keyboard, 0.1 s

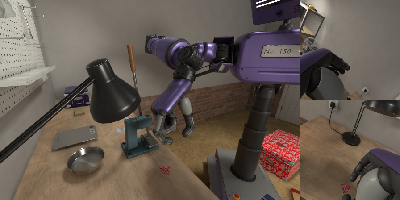R 110 322 463, 22 97 -13, -89 14 -43, 27, tips 28 45 196, 29 119 198, 11 76 130, -17 70 116, -37 68 105. L 654 -200 306, -93 35 4, 7 8 99, 168, tips 26 18 216, 37 -182 218, 7 -183 219, -22 -184 213, -49 -181 180. Camera 459, 0 32 95, 100 1 0

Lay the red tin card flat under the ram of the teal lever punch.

R> a9 f12 w1 i1 q3 j3
